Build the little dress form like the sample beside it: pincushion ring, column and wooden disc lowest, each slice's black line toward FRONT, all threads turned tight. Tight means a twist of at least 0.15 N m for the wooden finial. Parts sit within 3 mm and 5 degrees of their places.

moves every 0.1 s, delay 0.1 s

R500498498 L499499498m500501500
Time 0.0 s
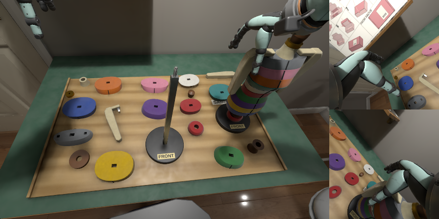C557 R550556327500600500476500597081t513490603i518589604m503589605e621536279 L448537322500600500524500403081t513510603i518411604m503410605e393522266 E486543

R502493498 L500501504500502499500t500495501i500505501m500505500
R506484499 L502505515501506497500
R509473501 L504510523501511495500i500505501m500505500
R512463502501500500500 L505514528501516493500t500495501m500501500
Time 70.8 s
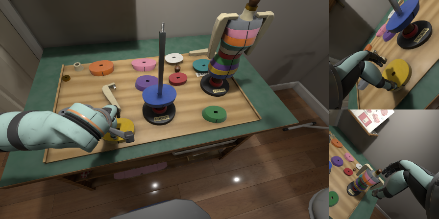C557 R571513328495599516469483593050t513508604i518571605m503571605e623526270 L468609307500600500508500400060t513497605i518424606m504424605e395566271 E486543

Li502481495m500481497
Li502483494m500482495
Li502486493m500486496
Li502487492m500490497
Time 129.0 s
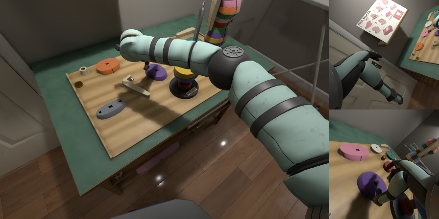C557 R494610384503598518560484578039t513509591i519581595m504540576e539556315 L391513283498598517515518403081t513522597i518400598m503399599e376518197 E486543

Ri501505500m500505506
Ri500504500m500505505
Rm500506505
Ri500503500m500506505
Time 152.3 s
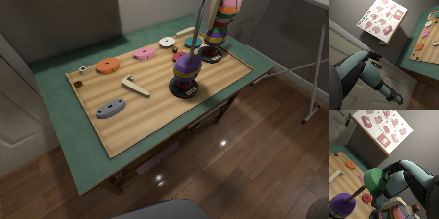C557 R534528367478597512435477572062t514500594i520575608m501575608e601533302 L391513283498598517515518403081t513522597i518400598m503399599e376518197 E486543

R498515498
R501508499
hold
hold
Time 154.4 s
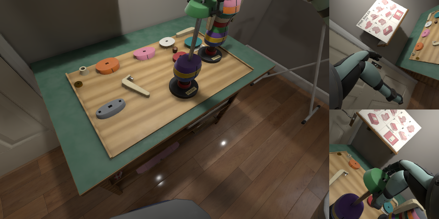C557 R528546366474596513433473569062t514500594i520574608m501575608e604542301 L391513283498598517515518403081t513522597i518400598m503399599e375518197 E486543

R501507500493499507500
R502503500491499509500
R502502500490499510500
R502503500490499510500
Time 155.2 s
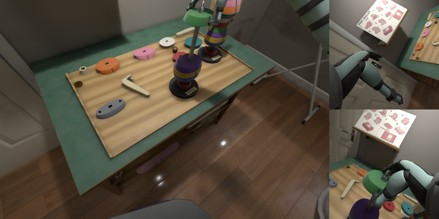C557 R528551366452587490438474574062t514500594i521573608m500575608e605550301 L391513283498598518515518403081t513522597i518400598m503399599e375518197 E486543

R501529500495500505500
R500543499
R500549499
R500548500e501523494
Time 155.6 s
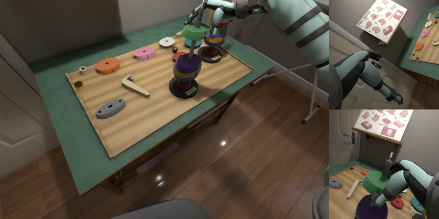C557 R528564366444581482439475576062t514499594i521573608m500575608e606558299 L391513283498598517515518403081t513522597i518400598m503399599e375518197 E486543

R500541499
R501531499
R500522499
R500514499
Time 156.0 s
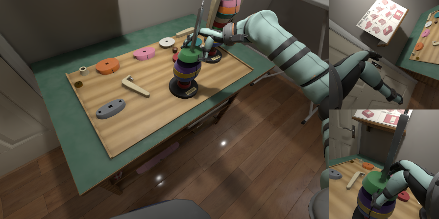C557 R528583366444581482439475576062t514499595i521572608m500574608e606567297 L391513283498598517515518403081t513522597i518400598m503399599e375518197 E486543

R501507499
hold
hold
hold
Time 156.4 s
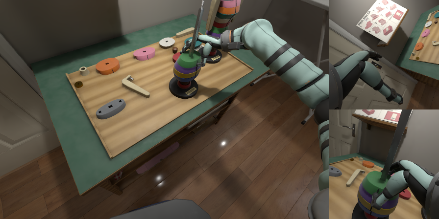C557 R528587367444581483440474575062t514499595i522572608m501575608e606569297 L390513283498598518515518403081t513522597i518400598m503399599e375519197 E486543

Rt500501500i500505499m500505500
Ri501511498m499517499
Ri500519495m501520497
Rt499500500i499519494m501520496
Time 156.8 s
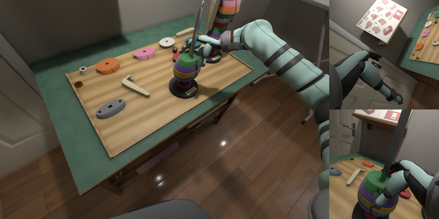C557 R528587366444581482439475575071t515500594i522580607m500586608e606569296 L390513283498598517515518403081t513522597i518400598m503399599e375518197 E486543

Ri500514494m500516495
Ri501506497m499509498
Ri501501499
Rm500500501
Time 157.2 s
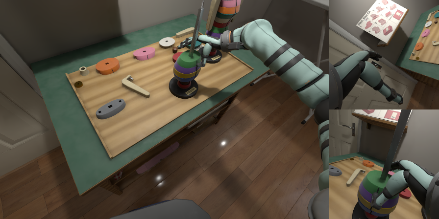C557 R528587366444581482439475576081t515499594i522594602m500604603e606569296 L391513283498598517515518403081t513522597i518400598m503399599e375518197 E486543

hold
hold
R505495498i501503499
R511490497
R516481499i500505498m501500499
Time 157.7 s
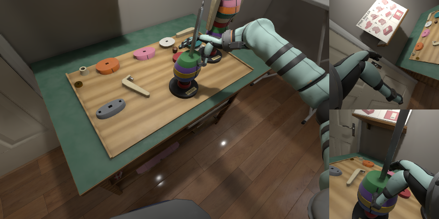C557 R529586366444581482440475576081t514499594i523593603m501604604e607568296 L391513283498598517515518403081t513522597i518400598m503399599e375518197 E486543

R519474503i498506497m502500499
R516475504i497505497
R511482503
R506491501m501500499
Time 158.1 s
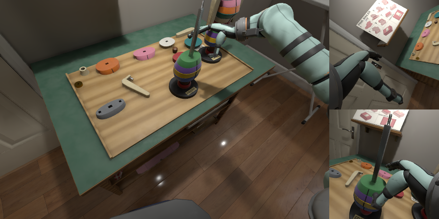C557 R536577367444581482439475576081t514499594i520598600m502603603e609564295 L391513283498598518515518403081t513522597i518400598m503399599e375518197 E486543

Ri499503498
R500498499
hold
R502497498
R509493498
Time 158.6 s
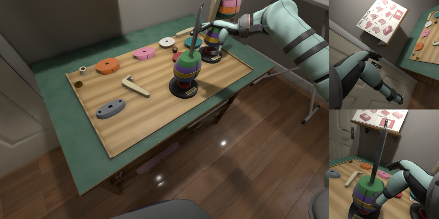C557 R537576368444581482440475576081t514500594i519597601m503603602e609563295 L391513283498598517515518403081t513522597i518400598m503399599e375518197 E486543

R517487497
R523477494501501499500
R526469489502503497500
R526460484503505495500
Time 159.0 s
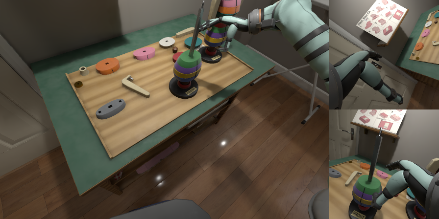C557 R544570367445582483440475576081t514500594i519598600m503603602e612559293 L391513283498598517515518403081t513522597i518400598m503399599e375518197 E486543

R524454479504507493500
R521452476505509491500
R518451474505510490500
R515451472504510489500
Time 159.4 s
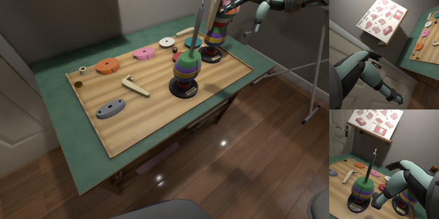C557 R554552359452588494446476581081t514500594i519598600m503603602e621544282 L391513283498598517515518403081t513522597i518400598m503399599e375518197 E486543

R514452471504510488500
R512453469505511487500
R511454467505512486500
R510458466504512486500
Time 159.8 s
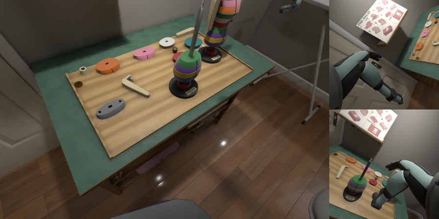C557 R561532347470595507456479587081t514500594i519598600m503603602e624525269 L390513283498598517515518403081t513522597i518400598m503399599e375519197 E486543

R510464466503512486500
R512472470502509489500
R514481475501506492500
R514489481
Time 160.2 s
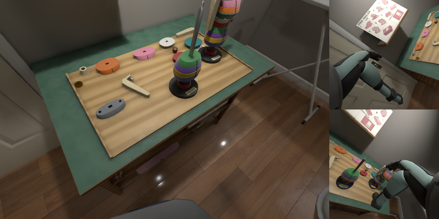C557 R566516334491598516468482593081t514500594i519598600m503603602e623522267 L390513284498598517515518403081t513522597i518400598m503399599e375519197 E486543

R512494487500500499500
R507497492
R503499497
hold
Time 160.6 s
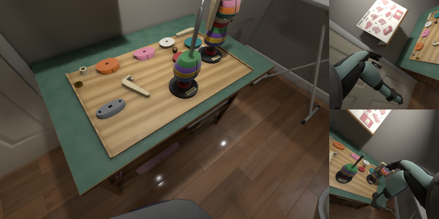C556 R571513328494598517469482593081t514500594i519598600m503603602e624516257 L390513284498598518515518403081t513522597i518400598m503399599e375519198 E486543

hold
hold
hold
R501498497
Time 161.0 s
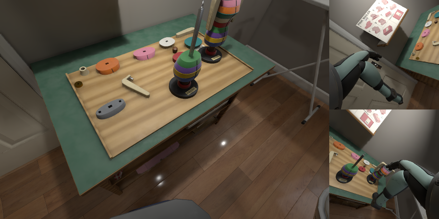C557 R571513328494598516469483593081t514500594i519599600m503603602e624516256 L390513284498598517515518403081t513522597i518400598m503399599e375519197 E486543

R501499497
hold
hold
B500499499
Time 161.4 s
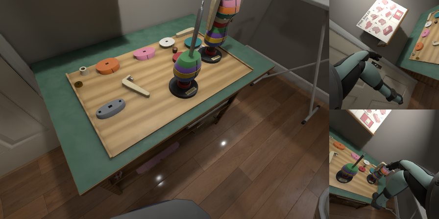C557 R571513328494598517469483593081t514500594i519599600m503603602e624516255 L390513284498598518515518403081t513522597i518400598m503399599e375519198 E486543

B503493495
B509480486
B514467476
B518456469
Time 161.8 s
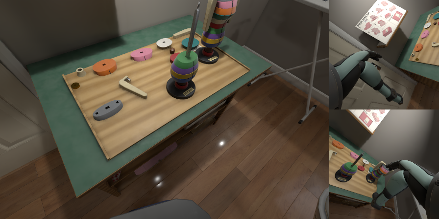C556 R571512328495598517469482593081t514500594i519599600m503603602e626516257 L391514284498598518515518403081t513522597i518400598m503399599e377519200 E486543

B521449465
B523447463
R500498496 B521450464
B518456469
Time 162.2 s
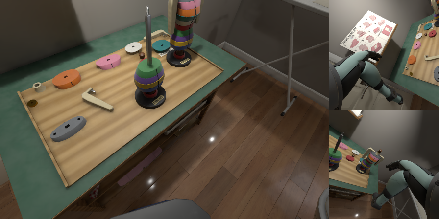C557 R572513328494599516469483594081t514500594i519599600m503603602e627516255 L391513284498598517515517403081t513522597i518400598m503399599e377519202 E486543

B514467476
B509480485
B504491493
B506491493
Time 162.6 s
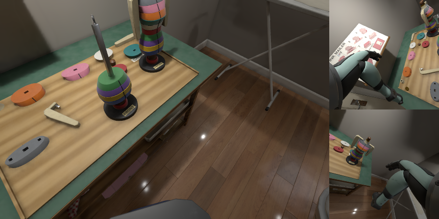C557 R571514327494598516469483593081t514500594i519599599m503603602e622515254 L390513283497598517515517403081t513522597i518400598m503399599e373518195 E486543

B514481484
B523469474
B529460467
B532455464
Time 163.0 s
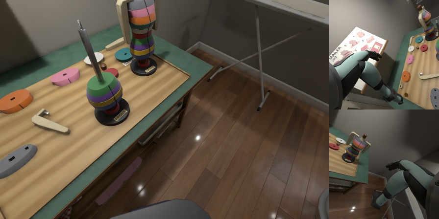C556 R571512328495598517469482593081t514500594i519600599m503603602e627516259 L391514284499598518515518403081t513522597i518400598m503399599e378519201 E486543

B533454463
B530457465
B525464470
B519474478
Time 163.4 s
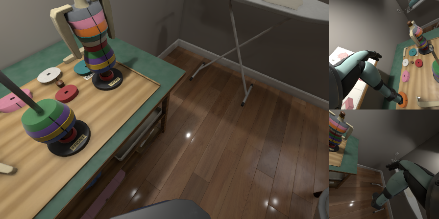C557 R571514328494599516469483594081t514500594i519600599m503603602e625515254 L390513283497599517515517403081t513522597i518400598m503399599e376518199 E486543

B511486488
hold
hold
hold
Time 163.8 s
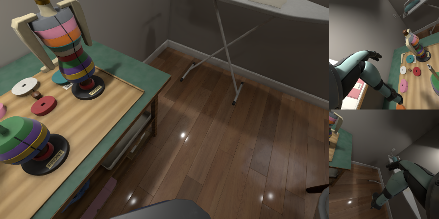C557 R571514327494599516469483593081t514500594i519600599m503603602e622515254 L390513283497598517515517403081t513522597i518400598m503399599e374518195 E486543

hold
hold
hold
hold
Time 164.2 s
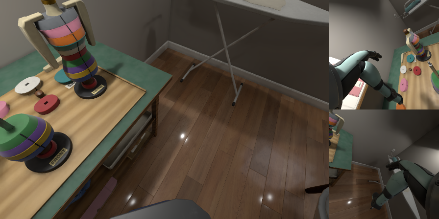C556 R571513328494598516469483593081t514500594i519600599m503603602e624516256 L390513284498598518515518403081t513522597i518400598m503399599e375519198 E486543

hold
hold
hold
L503507506t500494503i500507504m500505504
